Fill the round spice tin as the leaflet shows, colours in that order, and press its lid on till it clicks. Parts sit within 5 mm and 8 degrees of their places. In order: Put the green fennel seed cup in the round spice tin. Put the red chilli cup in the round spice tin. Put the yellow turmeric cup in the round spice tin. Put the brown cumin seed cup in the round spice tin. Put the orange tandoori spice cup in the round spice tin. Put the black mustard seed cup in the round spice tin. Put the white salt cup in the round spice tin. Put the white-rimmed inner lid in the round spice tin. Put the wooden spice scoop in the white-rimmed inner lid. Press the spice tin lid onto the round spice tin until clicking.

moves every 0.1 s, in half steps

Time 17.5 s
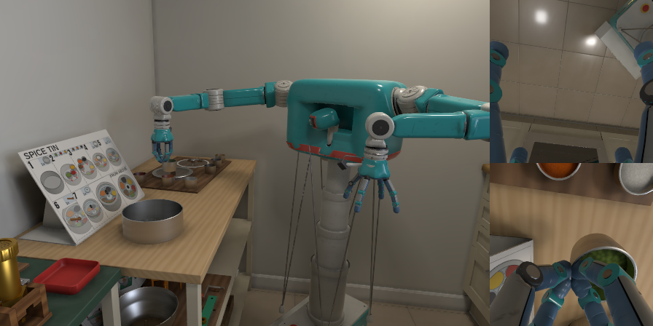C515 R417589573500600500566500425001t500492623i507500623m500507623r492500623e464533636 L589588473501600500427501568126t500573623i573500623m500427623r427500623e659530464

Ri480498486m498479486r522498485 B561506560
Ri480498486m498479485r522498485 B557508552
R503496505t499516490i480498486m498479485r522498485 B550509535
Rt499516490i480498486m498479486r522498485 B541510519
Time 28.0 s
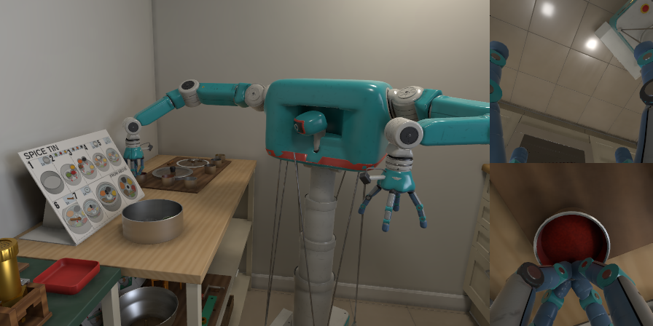C515 R381614608500600500512500401001t500493623i506500623m500508622r492500623e440526633 L594589451501600500415501552126t500573623i573500623m500427623r427500623e665530456

R500490500
R500470500
R500446500
R502418501
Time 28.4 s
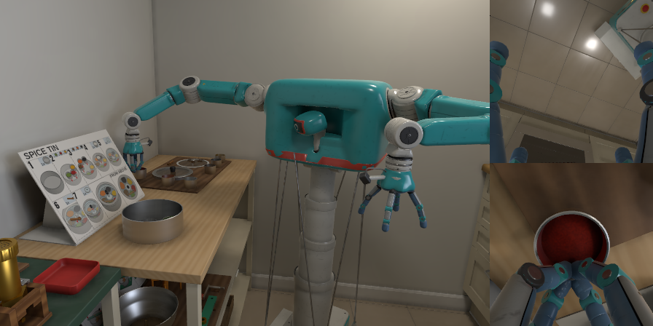C515 R381606608500600500512500401001t500493623i506500623m500508622r492500623e441522634 L594589451501600500415501552126t500573623i573500623m500427623r427500623e665530456

R508404492
R524412473500502500500
R542436452
R559466435
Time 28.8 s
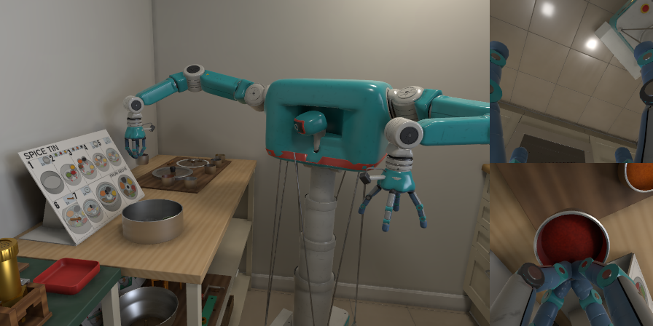C515 R387590600499600500512500401001t500494623i506500623m500508622r492500623e444510637 L594589451501600500415501552126t500573623i573500623m500427623r427500623e665530456

R569488424
R570498420
R570500420
R570500418
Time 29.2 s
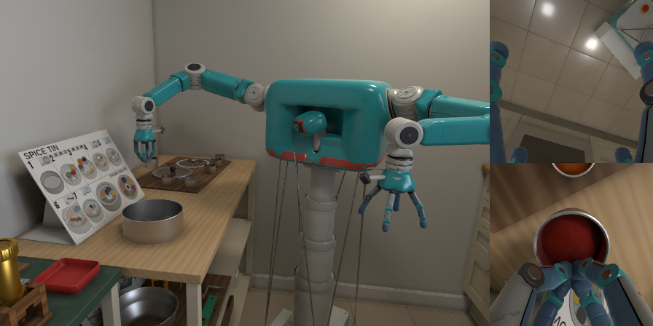C515 R402589583500600500512500401001t500493623i506500623m500508622r492500623e444508636 L594589451501600500415501552126t500573623i573500623m500427623r427500623e665530456

R570500418
R567498417e482528474
R565498416e479534465
R562498411e475542454
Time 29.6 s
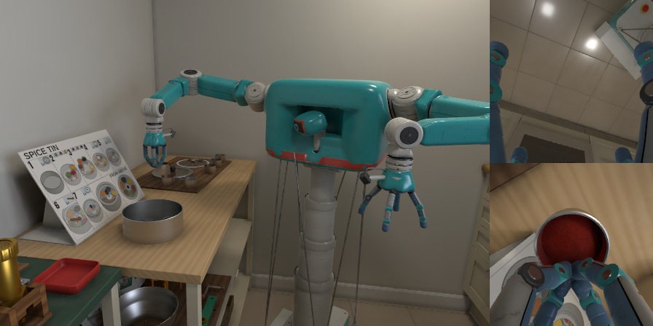C515 R415590566500600500512500401001t500493623i506500623m500508622r492500623e441514631 L594589451501600500415501552126t500573623i573500623m500427623r427500623e665530456

R556500410
R551500406
R546500403
R538500401
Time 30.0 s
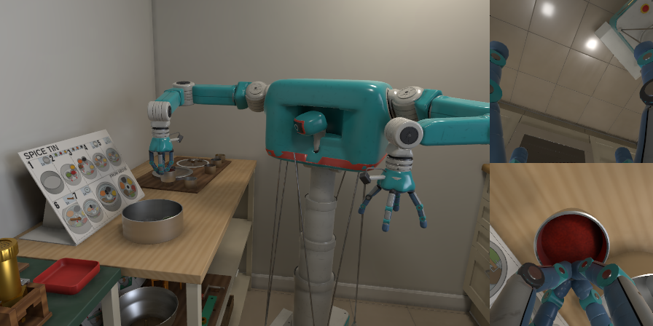C515 R426590546500600500512500401001t500493623i506500623m500508622r492500623e435526617 L594589451501600500415501552126t500573623i573500623m500427623r427500623e665530456

R530500398t500515490i479499485m501480487r523499484
R524500397499500502500
R519500395i479499485m501480487r523499484
R517504395i479499485m501480487r523499484
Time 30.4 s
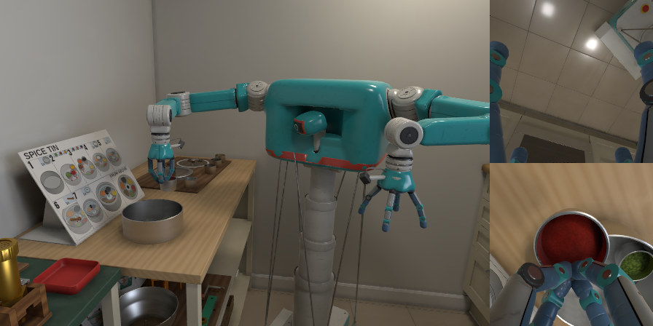C515 R432591520500600500512501401001t500494623i506500623m500508622r492500623e434535595 L594589451501600500415501552126t500573623i573500623m500427623r427500623e665530456

R515512402i479499485m501480487r523499484
R513518423i479499485m501480487r523499484
R508520448i479499485m501480487r523499484
R504510476i479498485m501480487r523498484
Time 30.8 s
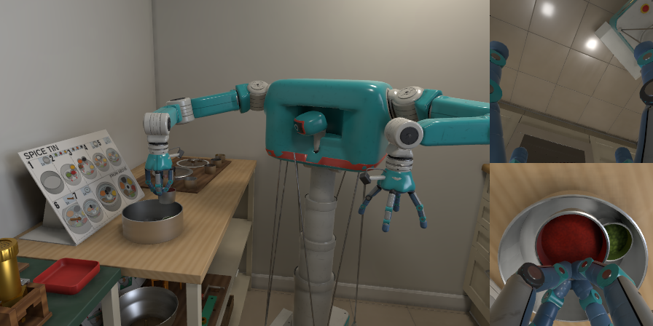C515 R434595505500600501512501401001t500494623i506500623m500508622r492500623e438539578 L594589451501600500415501552126t500573623i573500623m500427623r427500623e665530456

Ri479498485m501480487r523498484
Ri479498485m501480487r523498484
Ri479498485m501480487r523498484
R499502502i479498485m501480487r523498484
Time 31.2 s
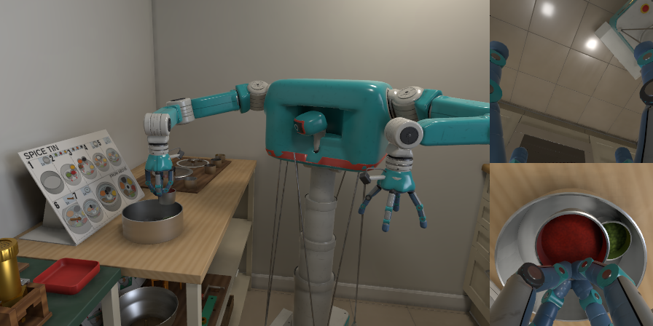C515 R434595505500600500512500401001t500494623i506500623m500508622r492500623e439540577 L594589451501600500415501552126t500573623i573500623m500427623r427500623e665530456

R498516506504500499500i479498485m501480487r523498484
R498528508507500498500i479498485m501480487r523498484
R500536508504500499500i479498485m502480487r523498484
R502538507i479498485m502480487r523498484
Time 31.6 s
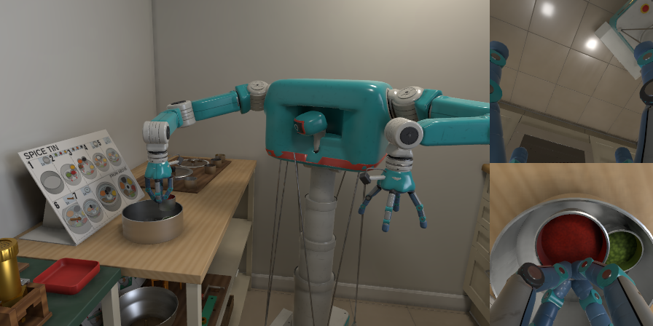C515 R434602506500600504512504401001t500494623i506500623m500508622r492500623e439542577 L594589451501600500415501552126t500573623i573500623m500427623r427500623e665530456

R503538505i479498485m502480487r523498484
R504538501i479498485m502480487r523498484
R504538499i479498485m502480487r523498484
R504534499t501515490i479498485m502480487r523498484
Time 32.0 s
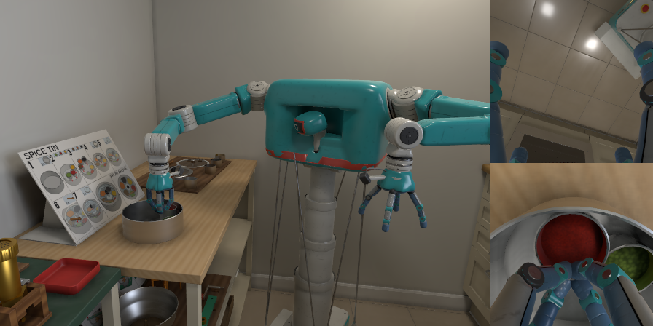C515 R434611506500600504512503401001t500494623i506500623m500508622r492500623e441547576 L594589451501600500415501552126t500573623i573500623m500427623r427500623e665530456

R504524501t501515490i479498485m502480487r523498484
R501516502t501515490i479498485m502480487r523498484
Rt501515490i479498485m502480487r523498484
Rt501515490i479498485m502480487r523498484
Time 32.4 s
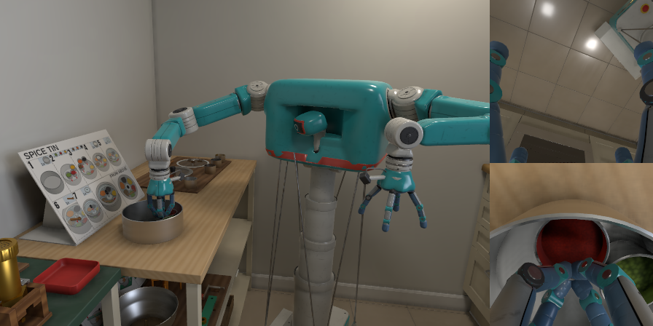C515 R435615506500600504512504401001t500494623i506500623m500508622r492500623e442549576 L594589451501600500415501552126t500573623i573500623m500427623r427500623e665530456

Rt501515490i479498485m502480487r523498484
Rt501515490i479498485m502480487r523498484
Rt500510494i486498491m501486492r516498491
Rt500502498i496500498m500497498r504500498
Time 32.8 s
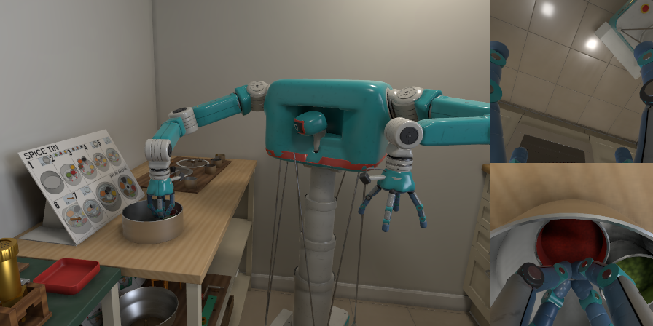C515 R435615506500600504512503401002t500493623i507500623m500508623r492500623e442549576 L594589451501600500415501552126t500573623i573500623m500427623r427500623e665530456

Rt500499500i501500500m500501500r499500500
R502496501t500498500i502500500m500502500r498500500
Rt500497500i503500500m500503500r497500500e499492498
Rt500496499i504500499m500503499r497500499
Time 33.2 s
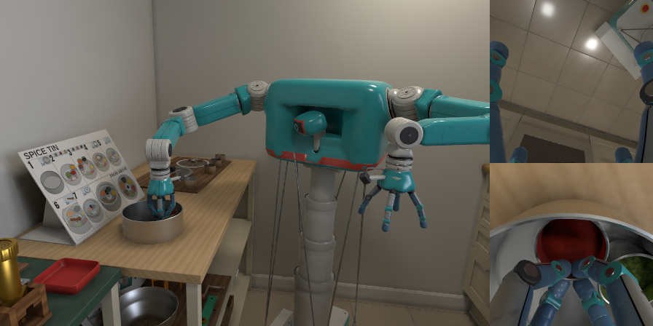C515 R435614506500600503512503401008t500490623i509500623m500512623r488500624e441548575 L594589451501600500415501552126t500573623i573500623m500427623r427500623e665530456

Rt500496500i504500500m500503499r497500499
Ri503500500
R499488502m500500501r499500500
R499464502i501500500
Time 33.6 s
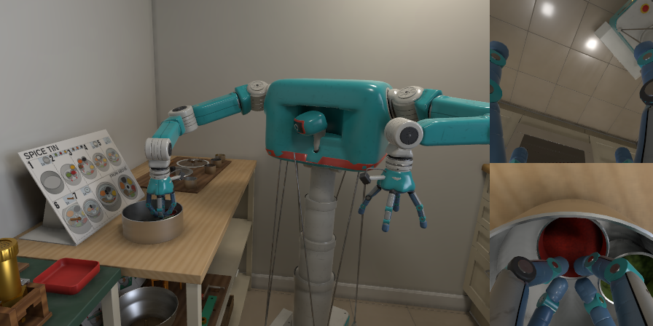C515 R435613506500600504512503401013t500487623i513500623m500514623r486500623e441548576 L594589451501600500415501552126t500573623i573500623m500427623r427500623e665530456

R500436506t500496500i505500500m500503501r497500500
R496420524
R489424547r497500500
R483452576m500502500
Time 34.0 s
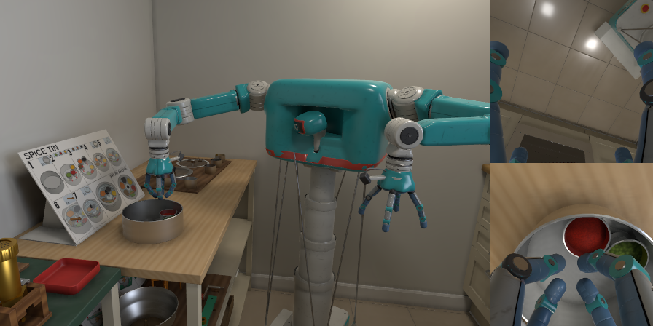C515 R433598513500600503512503401019t500483623i517500623m500516623r484500623e438541582 L594589451501600500415501552126t500573623i573500623m500427623r427500623e665530456

R479478598
R477494606
R477498606
R479498606
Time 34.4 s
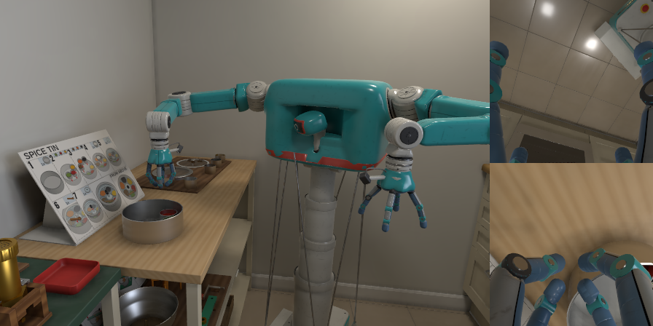C515 R428597535500600503512503401020t500483623i517500623m500517623r483500623e434535603 L594589451501600500415501552126t500573623i573500623m500427623r427500623e665530456

R476498608498500499500
R476500608
R476500608
R477498606
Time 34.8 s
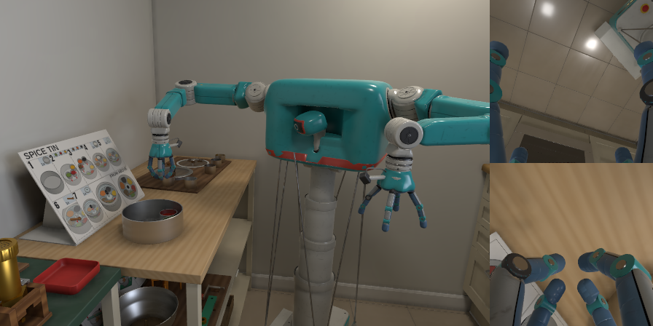C515 R423597558500600502511502401020t500483623i517500623m500517623r483500623e437525624 L594589451501600500415501552126t500573623i573500623m500427623r427500623e665530456

R477498606
R477498606498500499500
R476498608
R475500607
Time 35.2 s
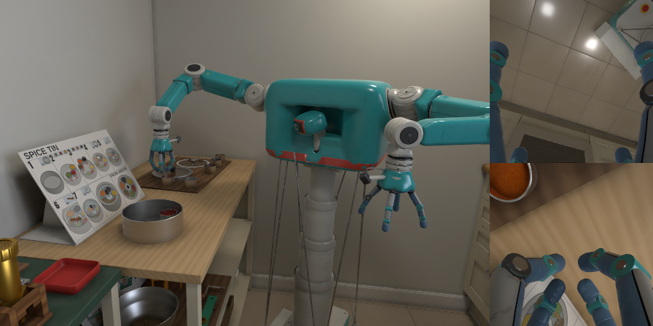C515 R417598582500600501512501401020t500483623i517500623m500517623r483500623e444509636 L594589451501600500415501552126t500573623i573500623m500427623r427500623e665530456

R475500605
R477498606
R477500606498500499500
R477508606
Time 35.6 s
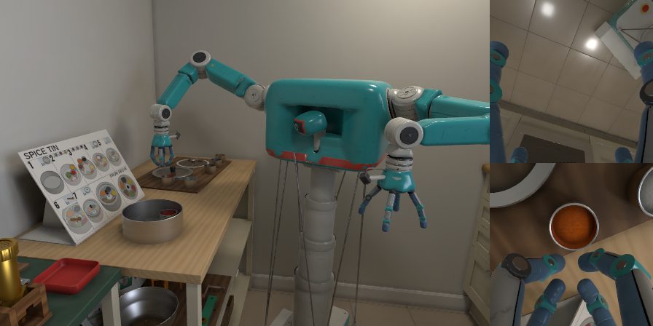C515 R412598604500600500511500401020t500483623i517500623m500517623r483500623e451496640 L594589451501600500415501552126t500573623i573500623m500427623r427500623e665530456

R477518597
R481528576
R488528551
R496516524
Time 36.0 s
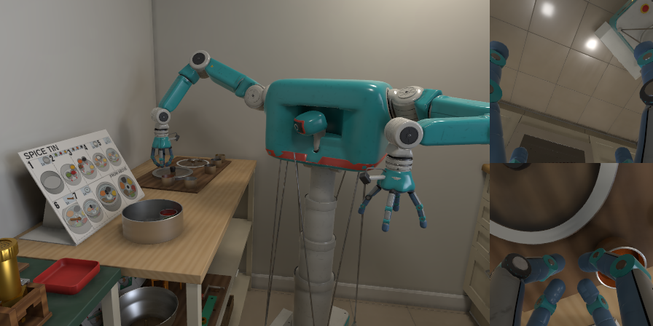C515 R409604619500600500512500401020t500483623i517500623m500517623r483500623e452496641 L594589451501600500415501552126t500573623i573500623m500427623r427500623e665530456

R500504506
hold
hold
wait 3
R500498500
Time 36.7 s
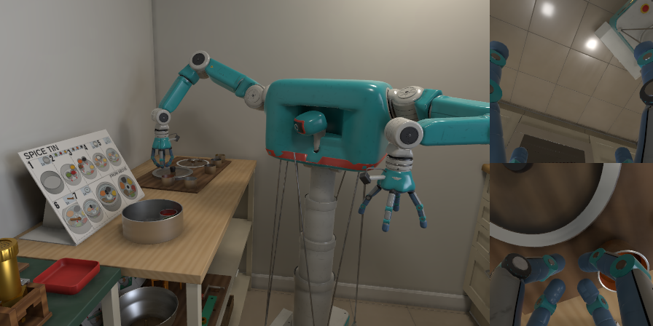C515 R409604619500600500512500401020t500483623i517500623m500517623r483500623e452496641 L594589451501600500415501552126t500573623i573500623m500427623r427500623e665530456

hold
hold
hold
B499500496
B498500485
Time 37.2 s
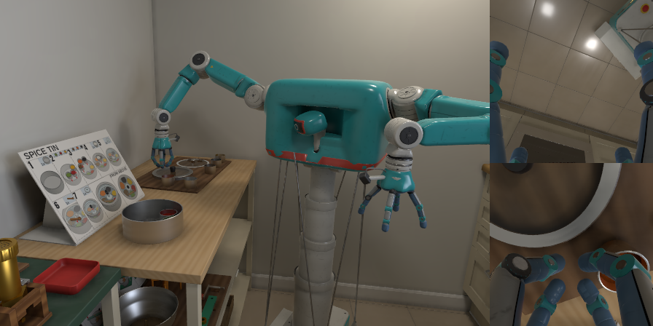C515 R409605620500600500511500401020t500483623i517500623m500517623r483500623e452496641 L593589451501600500415501553126t500573623i573500623m500427623r427500623e665530456

B496500470
R503498505 L499496502 B494500456
R503498505 B492498446
L498498500 B490497436
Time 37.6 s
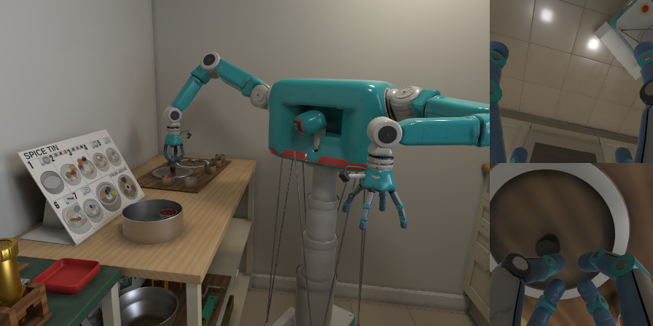C515 R419604642500600500499500400020t500483623i517500623m500517623r483500623e462496656 L580589452501600500422501563126t500573623i573500623m500427623r427500623e654530449

R500498502 B490497427
B489495420
B489494418
R500498500 L500498500 B489493416
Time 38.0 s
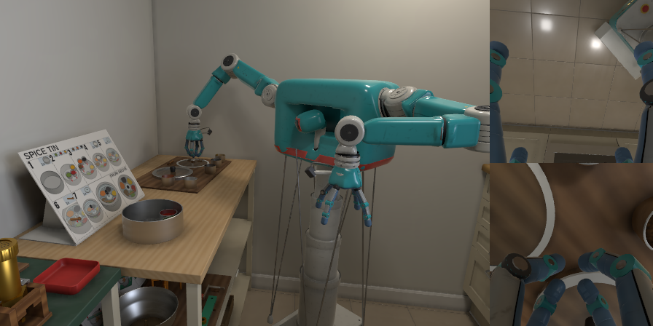C515 R437604670500600500482500402020t500483623i517500623m500517623r483500623e484496678 L563589455501600500434501575126t500573623i573500623m500427623r427500623e633530439

B490491416
B491490422
B493488432
L500498500 B495487445
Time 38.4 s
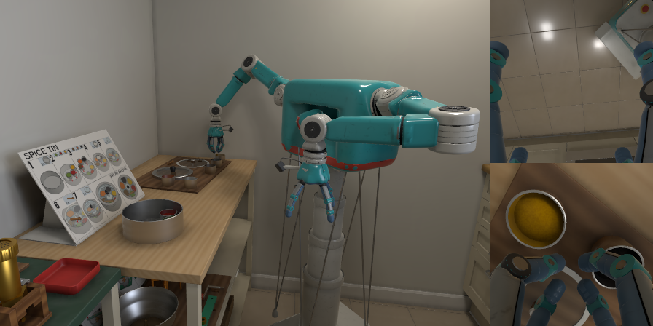C515 R461605697500600500464500407020t500483623i517500623m500517623r483500623e509496696 L545589462501600500449501586126t500573623i573500623m500427623r427500623e610530433

B496486461
R497498497 L502498500 B497485479
hold
R499496498 L504498499
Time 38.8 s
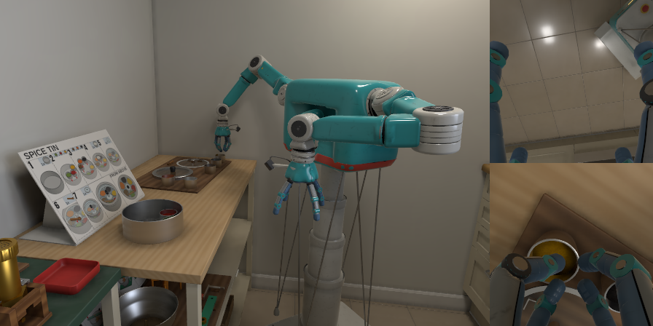C515 R470605705500600500457500410020t500483623i517500623m500517623r483500623e518496701 L537589465501600500455501589126t500573623i573500623m500427623r427500623e601530432

hold
hold
R500498500
hold
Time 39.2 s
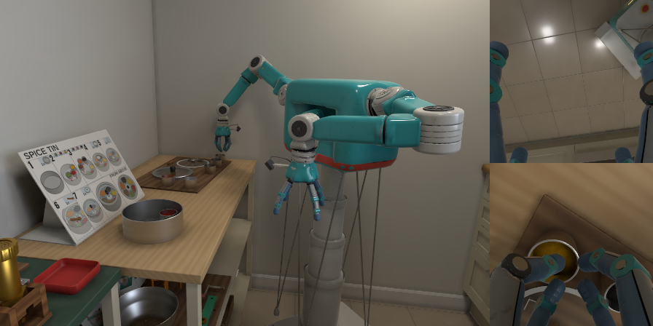C515 R470604705500600500457500410020t500483623i517500623m500517623r483500623e518496701 L538589465501600500455501589126t500573623i573500623m500427623r427500623e601530431

hold
hold
R496508493 B500500500
R490520488
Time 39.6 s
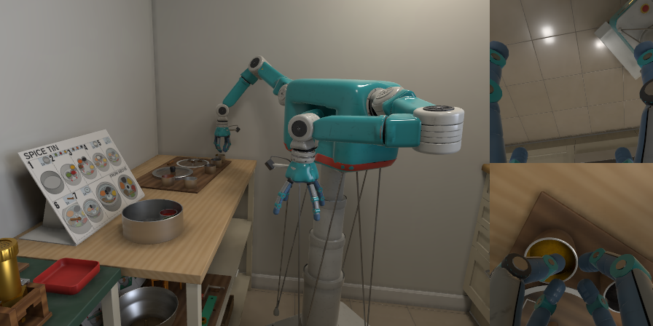C515 R469606704500600500457500410020t500483623i517500623m500517623r483500623e517497701 L538589464501600500455501589126t500573623i573500623m500427623r427500623e601530431

R491528490
R499530496t500504500i496500500m500496500r504500500
R504526501m500495500r505500500
R502518501t500505500i495500500m500495500r505500500
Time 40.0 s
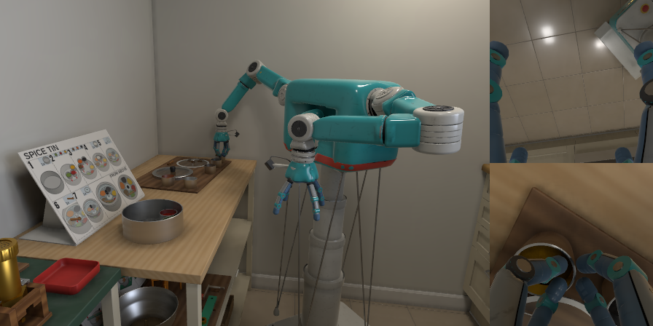C515 R468612703500600500457500410014t500487623i515500623m500514623r486500623e515502702 L538589465501600500455501589126t500573623i573500623m500427623r427500623e601530431

R500508500t500505500i495500500m500494500r505500500
Rt500504500i495500500m500494500r505500500
R502498501t500505500i495500500m500494500r505500500
Rt500505500i495500500m500499499r506500500
